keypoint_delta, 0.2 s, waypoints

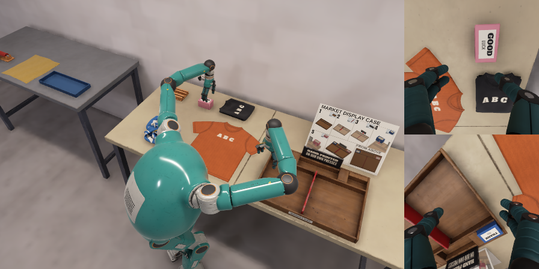R 330 1206 1021, 0 100 -1, -44 1 90, 105, tips 0 -62 146, 12 60 147, -12 61 146. L 34 1240 1605, 0 100 -1, 55 1 84, 84, tips 0 51 146, 12 -50 147, -12 -50 147. Base. Camera 2176, -1 71 71, 100 1 0

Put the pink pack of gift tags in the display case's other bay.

R500500500502500496498500504t500500500i500500500m500500500 L487512535499499508500501497t500500500i500500500m500500500 B500500500
